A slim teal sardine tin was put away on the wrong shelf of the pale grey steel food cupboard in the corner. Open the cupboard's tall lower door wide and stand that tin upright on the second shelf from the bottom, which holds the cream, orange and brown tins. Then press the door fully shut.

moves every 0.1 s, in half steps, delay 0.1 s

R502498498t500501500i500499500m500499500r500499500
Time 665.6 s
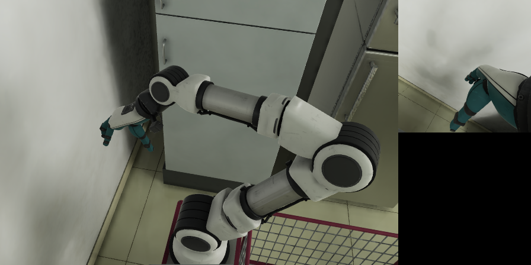C549 R462680393500600500402500520096t515488623i521606624m504606625r487607622e572627342

R498498500500502502500t500512501i500488501m500488500r500488500
R493498504500504502500t500512501i500486501
R480498512499510506500t500514501i500487501m500488500r500489500
R468498523500516510500t500513500i500488500m500488500r500488500
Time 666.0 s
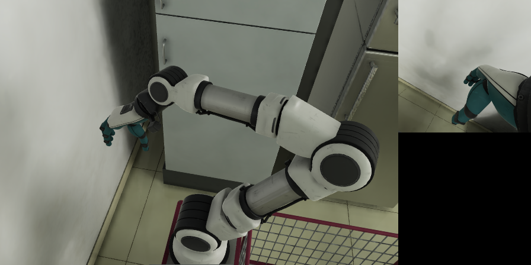C549 R461681394499600500403499523080t515499624i521593625m504595625r488596622e571626342

R456498533498524513500t500512500i500489500m500488500r500488500
R442498546497530517500t500512500i500490500m500488500r500488500
R436498556498534521500t500504500i500499500m500499500r500494500
R430498565499538525500t501515498i500493499m500496499r500495500
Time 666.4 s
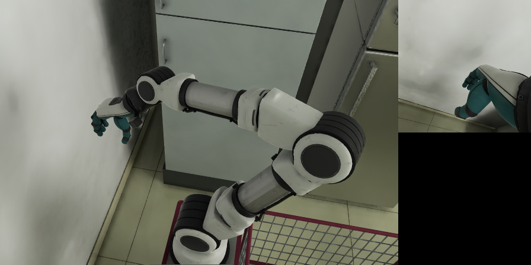C549 R449681403488599499409490541052t515514625i521580626m504581625r488581622e562620342

R430498569499540527500t500499500i500499500m500499500r500497500
R437498572499540527500t501510498i500491499m500494499
R442496577497540527500t499496500i500500501m500497500
R447496580498538529500t500498500i500501500
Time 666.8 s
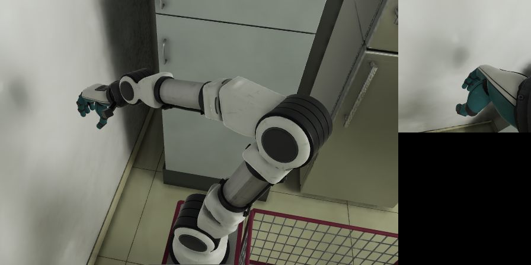C549 R433681419471596503428476565040t516521623i521574625m504578625r488578622e545612344

R455496582500538529500i500503500
R460496584502538528500t500498501
R468496586502538528500
R475496589500538529500
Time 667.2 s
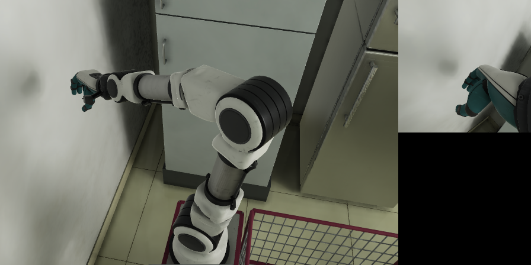C549 R423680437454588512454465582045t515517624i521577625m504577625r488578622e528607350

R480496592502540528500
R486498591502540528500
R494500593504540528500
R502502591504540528500
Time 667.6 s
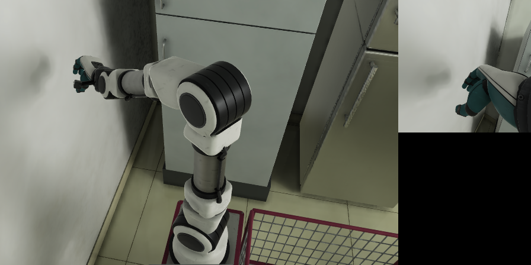C549 R418680458442577526488460591045t515517625i521577625m504577625r488578622e512606357

R508502592506540527500
R514504589506540527500
R522506587506540527500
R527508582507538525500
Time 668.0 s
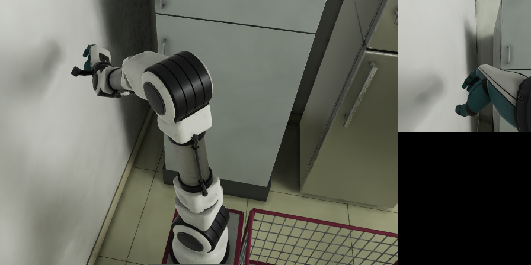C549 R419681479438564546523459588045t515517625i521577625m504577625r488578622e496607366

R533510581507540525500
R538512578507540525500
R544516575509542525500
R549520570509542523500
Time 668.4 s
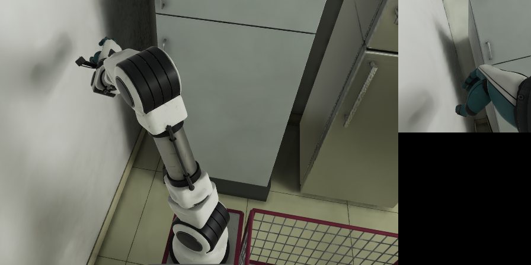C549 R426683498444551565554463575045t515517625i521577625m504577625r488578622e482612376

R554524567509542523500
R557526562509542523500
R558530556509542523500
R563534550510542520500
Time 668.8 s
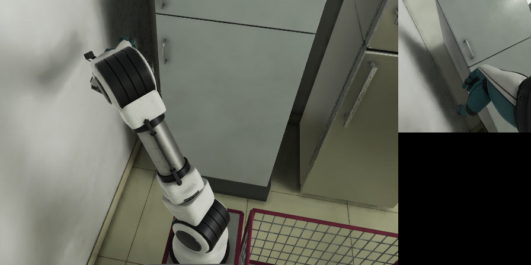C549 R438689514460538583580471552045t515517625i521577625m504577625r488578622e469619386

R566536542510542520500
R564540536508542521500
R565544530508544519500
R564546524507544517500
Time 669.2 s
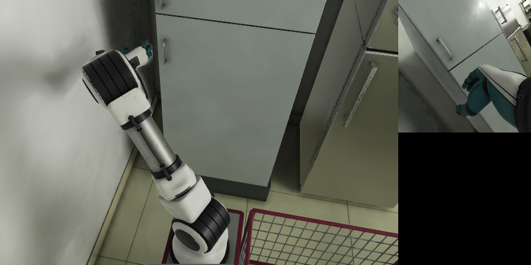C549 R453697524482527595596482523045t515517625i521577625m504577625r488578622e459629397

R563548520507542517500
R558546513506538517500
R549542509505532515500
R538534505504526511500
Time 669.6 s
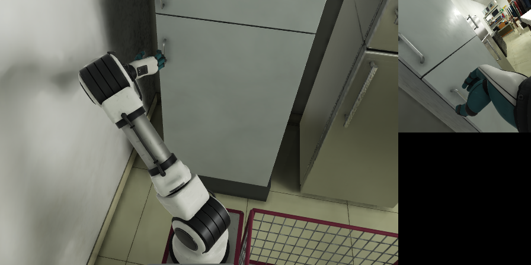C549 R466708528508522597600494493045t515517625i521577625m504577625r488578622e453640407

R529524502504520507500
R518514500501512504500
R512504500500508502500
R506500499
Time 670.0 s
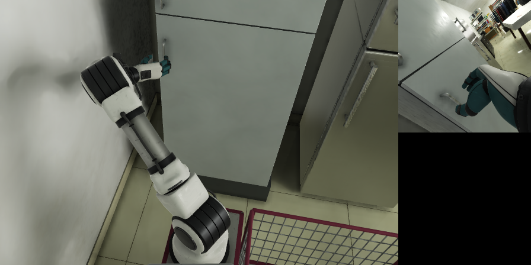C549 R472714529519521596598499480045t515517625i521577625m504577625r488578622e452645413

hold
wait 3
R502494498
R503492495
R503492495
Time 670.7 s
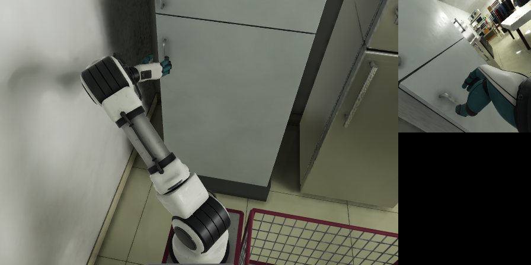C549 R472714529520521596598499479045t515517625i521577625m504577625r488578622e452646413

R501494496
hold
hold
R502496502t500504500i500497500m500497500r500496500
R506498507t500506500i500495500m500496500r500495500
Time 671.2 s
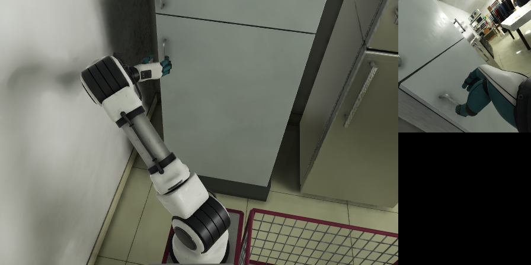C549 R472713529520521596598499479045t515517625i521577625m504577625r488578622e452645413

R507500517m500496500r500495500
R509502525t500505500i500495500m500496500r500495500
R510504531t500504500i500495500m500496500r500494500
R511504533t500504500i500495500m500496500r500495500
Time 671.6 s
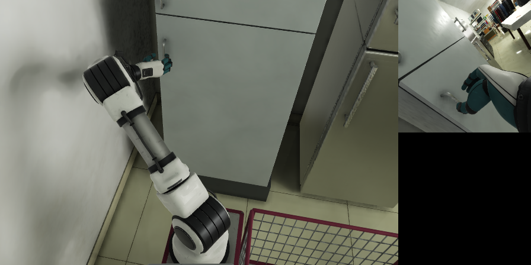C549 R474714534520521596598499479033t515523625i521571625m504572625r488571622e452647416

R511506534t500505500i500495500m500496500r500494500
R513504534t500505500i500495500m500496500r500494500
R511504533t500505500i500495500m500496500r500494500
R509502527500498502500t500505500i500495500m500496500r500494500
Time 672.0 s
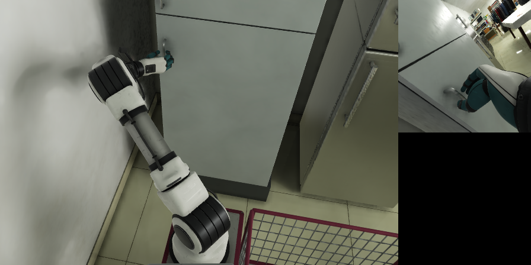C549 R476716542521521595598499479021t515529625i521564625m504567625r488563622e453652421

R508500519t500505500i500495500m500496500r500494500
R504498511t500505500i500495500m500496501r500494500
Rt499505500i500495500m500496501r500499500
Rt499505500i500495500m500495500
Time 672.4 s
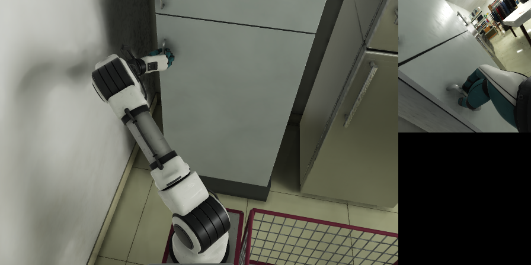C549 R477717546520522596598500480010t516535625i521558625m504562626r487558623e454655424

Rt500505500i500495500m500494500r500500499
Rt500506500i500494500m500494500
Rm500494500
Rt500503499i500497499m500499499
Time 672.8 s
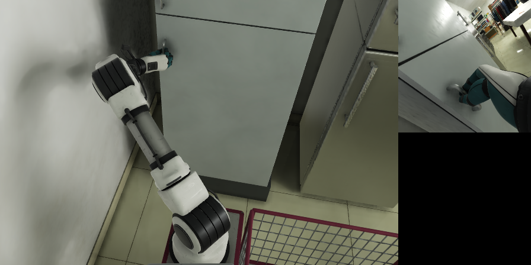C549 R477717546520522596598500480000t515540625i521554627m504555626r487559622e454655424

Rt502515494i499489495m500497498r500497499
Rt503527487i498482491m500495496r501496498
R499496494t505535481i498477488m500492495r501495498
R498496488
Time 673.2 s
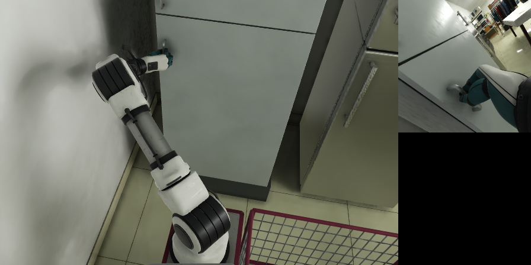C549 R477717546520522596598500480000t514543624i519552626m504551624r488557621e454655424

R500498478498500500500t506532483
R500496467m501494497r500495498
R499498453496500501500i499479490
R499498445494498501500
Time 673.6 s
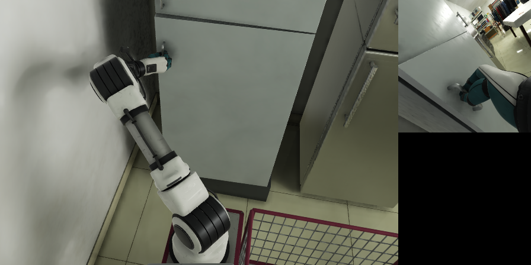C549 R476717541519523596598500480000t514545623i520552625m504550623r488557621e453652422

R500498461t505531483i499480491
R503496485i498479490r500498500
hold
hold
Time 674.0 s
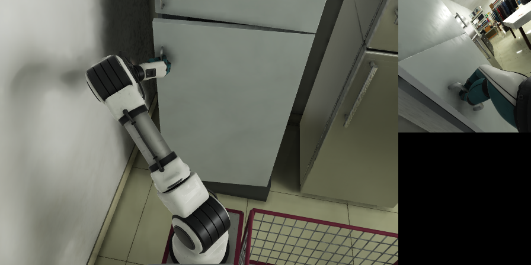C549 R475717535518525595598500481000t514547623i521552626m504550623r487554621e453648418

R503496465496500501500r501498499
R502496428494498501500r501497499
R503496405492498502500
R508498407490498502500r500498499
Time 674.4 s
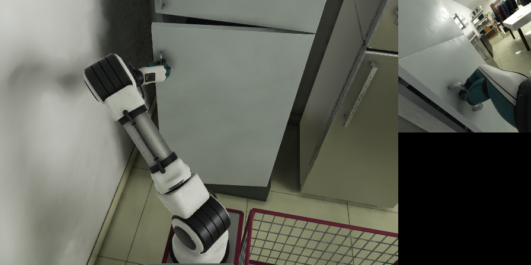C549 R475717525517528595598500482000t514547623i522551626m504550623r488554621e454644413

R510498406490498502500r500498499
R514498405490498502500
R517498405490498502500
R518496409492498502500t506530483
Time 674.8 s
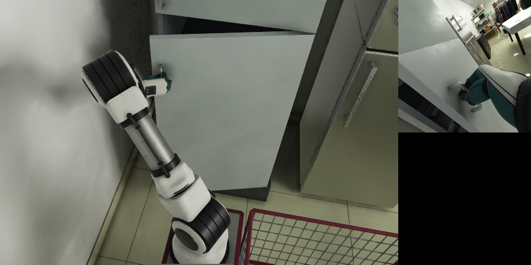C549 R477718505515534593599499484000t514547623i522551626m504550623r488554621e457633402

R521496412492498502500r500497499
R522498418490498502500
R523498424492498502500
R523498430492500502500r500496498
